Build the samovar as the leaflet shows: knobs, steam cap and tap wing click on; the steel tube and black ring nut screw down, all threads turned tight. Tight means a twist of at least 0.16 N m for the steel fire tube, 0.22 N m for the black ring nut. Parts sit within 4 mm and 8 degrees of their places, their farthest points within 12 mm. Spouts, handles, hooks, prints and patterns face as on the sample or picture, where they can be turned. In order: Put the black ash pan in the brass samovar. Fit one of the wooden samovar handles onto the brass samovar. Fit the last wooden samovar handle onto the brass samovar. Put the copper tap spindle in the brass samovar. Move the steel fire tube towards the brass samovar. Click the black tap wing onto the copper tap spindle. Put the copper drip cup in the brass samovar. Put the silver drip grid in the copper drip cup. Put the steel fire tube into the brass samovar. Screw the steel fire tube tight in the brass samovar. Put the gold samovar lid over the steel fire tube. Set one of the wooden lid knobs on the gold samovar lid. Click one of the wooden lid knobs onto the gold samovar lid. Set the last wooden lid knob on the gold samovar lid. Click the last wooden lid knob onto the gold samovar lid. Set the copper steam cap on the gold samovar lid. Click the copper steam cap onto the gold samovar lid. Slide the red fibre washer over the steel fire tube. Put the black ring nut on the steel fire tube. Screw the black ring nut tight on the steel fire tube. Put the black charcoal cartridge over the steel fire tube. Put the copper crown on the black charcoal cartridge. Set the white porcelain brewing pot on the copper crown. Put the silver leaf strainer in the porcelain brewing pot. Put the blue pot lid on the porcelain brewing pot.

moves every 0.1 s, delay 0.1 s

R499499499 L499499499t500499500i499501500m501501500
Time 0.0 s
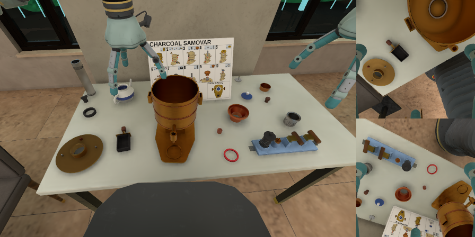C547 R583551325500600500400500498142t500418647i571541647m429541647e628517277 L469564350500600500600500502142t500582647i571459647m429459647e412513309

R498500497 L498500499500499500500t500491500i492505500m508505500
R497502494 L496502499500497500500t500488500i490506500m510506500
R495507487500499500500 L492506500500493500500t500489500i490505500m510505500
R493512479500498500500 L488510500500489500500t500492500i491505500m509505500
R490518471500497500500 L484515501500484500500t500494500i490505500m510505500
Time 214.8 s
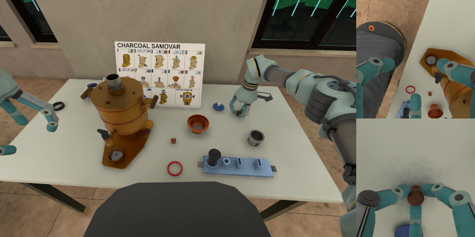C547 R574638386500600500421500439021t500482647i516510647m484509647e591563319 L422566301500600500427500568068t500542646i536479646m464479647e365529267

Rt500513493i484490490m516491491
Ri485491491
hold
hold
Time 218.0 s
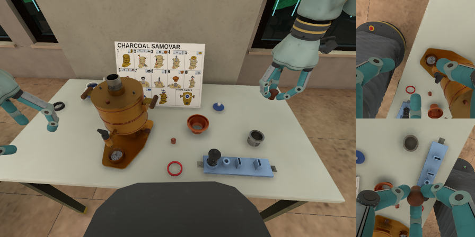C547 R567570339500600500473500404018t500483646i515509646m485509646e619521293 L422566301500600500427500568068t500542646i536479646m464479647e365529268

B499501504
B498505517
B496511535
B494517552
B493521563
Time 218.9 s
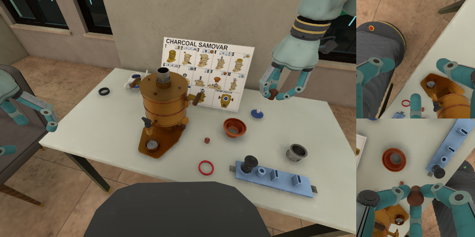C547 R567569338501600500473500404018t500483646i515509646m485509646e620520292 L422566301500600500427500568068t500542646i536479646m464479647e366529267

B498506521
B501503512
B505504520
B509507538
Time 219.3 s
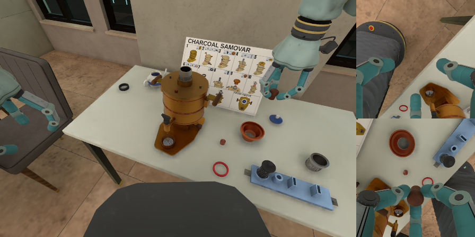C547 R567569339500600500473500404018t500483646i515509646m485509646e620521293 L423566302500600500427500568068t500542646i536479646m464479647e366529269

B512510554
B514513564
B515514566
R499498498 B514513563
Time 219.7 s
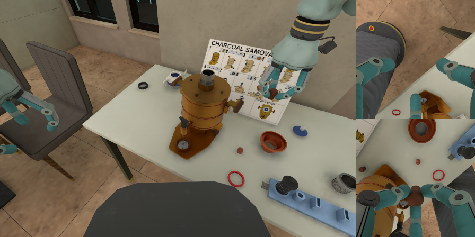C547 R566570339500600500473500404018t500483646i515509646m485509646e618521293 L422566302500600500427500568068t500542646i536479646m464479647e364529268

B512510552
B508507537
B504503518
hold
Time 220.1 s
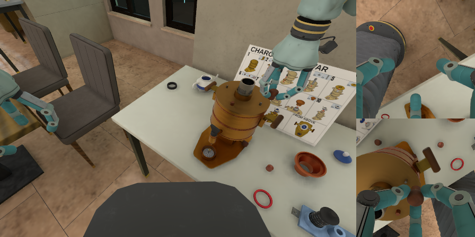C547 R567570338501600499473500404018t500483646i515509646m485509646e620520292 L422566301500600500427500568068t500542646i536479646m464479647e366529267

hold
hold
hold
hold
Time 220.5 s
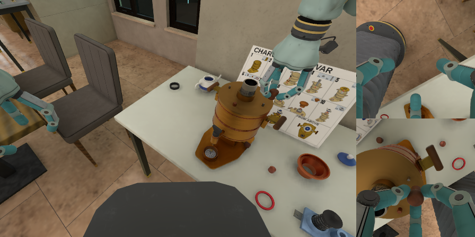C547 R567570338500600500473500404018t500483646i515509646m485509646e619521293 L422566301500600500427500568068t500542646i536479646m464479647e365529268

hold
hold
hold
R501501501
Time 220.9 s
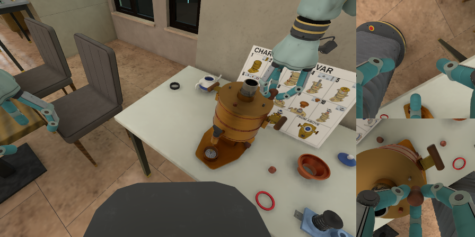C547 R566570339500600500473500404018t500483646i515509646m485509646e619521293 L422566301500600500427500568068t500542646i536479646m464479647e365529268

R501504504
R501507506
R501509506
R501508505
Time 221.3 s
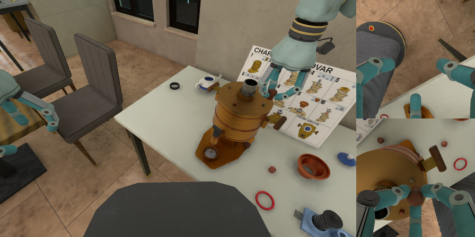C547 R567571340500600500473500404018t500483646i515509646m485509646e618521294 L422566301500600500427500568068t500542646i536479646m464479647e365529268

R501507504
hold
hold
hold
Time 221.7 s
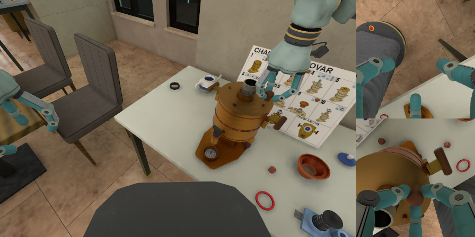C547 R567574342500600500473500404018t500483646i515509646m485509646e618523295 L422566301500600500427500568068t500542646i536479646m464479647e365529268

R500500499
R500502499501501501500
R500504499
R500506498501500502500
R500507498501500502500
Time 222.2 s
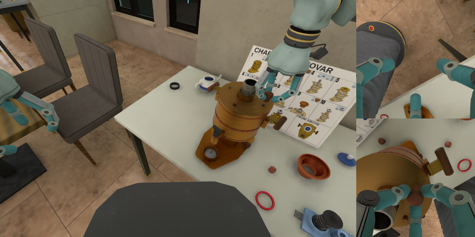C547 R567575342500600500472500404018t500483646i515509646m485509646e619524294 L422566301500600500427500568068t500542646i536479646m464479647e365529268

R500508498
R500508499501500501500
R500507499
R500505499
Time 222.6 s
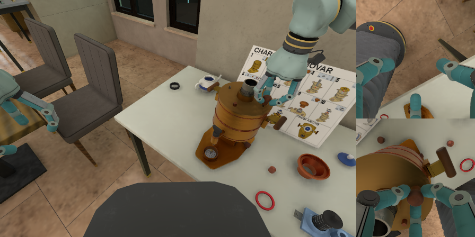C547 R567578342498600501472500404018t500483646i515509646m485509646e620526294 L422566301500600500427500568068t500542646i536479646m464479647e365529268

R500503499
hold
hold
hold
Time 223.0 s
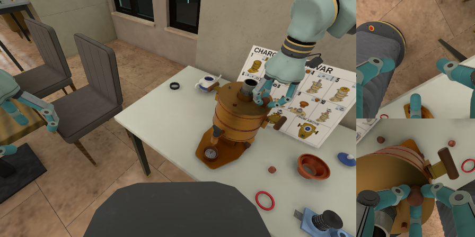C547 R567580342498600502472501404018t500483646i515509646m485509646e620527294 L422566301500600500427500568068t500542646i536479646m464479647e365529268

Rt500509496i489493494m511494494
Rt500503499i496498498m504498498
Rt500499500i501500500m499500500
Rt500498500i502501500m498501500
Rt500497500i502501500m497501500
Ri502501500m498501500
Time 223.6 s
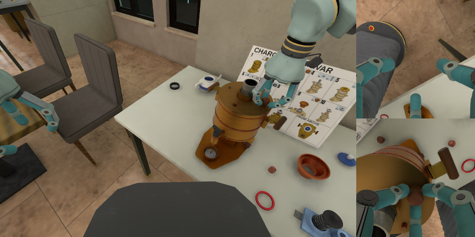C547 R567580342498600502472501404022t500481646i517510647m484510646e620527294 L422566301500600500427500568068t500542646i536479646m464479647e365529268

hold
Rt500499500i502501500
R501498499t500499500m499501500
R501495499t500499500
R501491499t500499500m499501500
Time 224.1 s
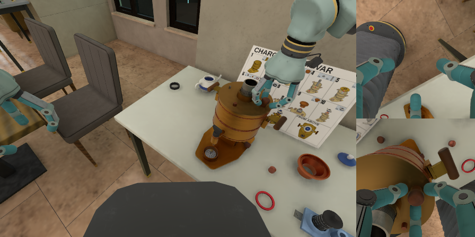C547 R567580342498600502472501404027t500478646i519511646m481511646e620527294 L422566301500600500427500568068t500542646i536479646m464479647e365529268

R500488498t500499500
R500485498t500504500i497498500m503498500
R500485499499500499500i496498500
R500486499499500498500t500504500i496498500m503498500
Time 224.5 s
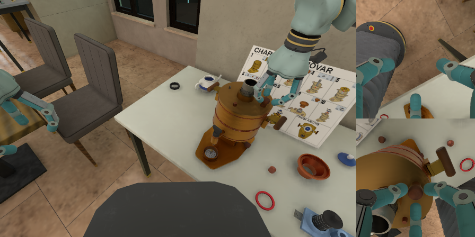C547 R567576342497600502472501404025t500480646i518511647m482510646e620526294 L422566301500600500427500568068t500542646i536479646m464479647e365529268

R500491499t500504500i496498500m504498500
R500494499t500504500i496497500
Rt500504500i496497500m504498500
Rt500504500i496497500m504498500
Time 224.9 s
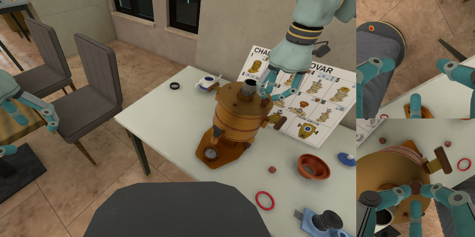C547 R567573342499600501472500404017t500484646i514508647m485508646e619523294 L422566301500600500427500568068t500542646i536479646m464479647e365529268

R500499499t500504500i496498500m504498500
R500500499m504498500
R500501499t500507497i490495495m509495495
R500502499t500501500i499499500m502499500
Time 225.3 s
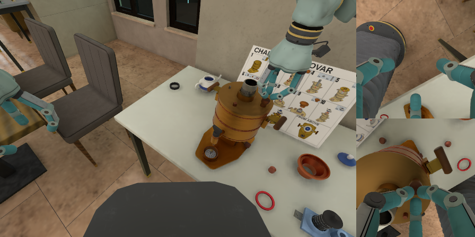C547 R567573342499600500472500404006t500489646i509505647m490506646e619523294 L422566301500600500427500568068t500542646i536479646m464479647e365529268

R500503499t500506497i491495495m508495495
R500504499t500499501i502501501m499501502
R500507499
R500509499
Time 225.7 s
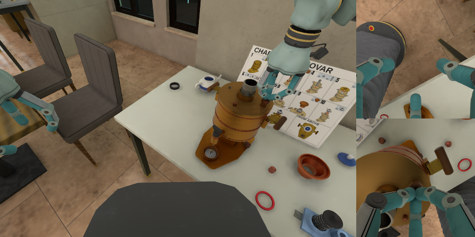C547 R567575342499600500472500404001t500491646i507504646m493504646e619524294 L422566301500600500427500568068t500542646i536479646m464479647e365529268

R500510499
R501514499m498501501
R502516500m498501501
R502517500i500502502
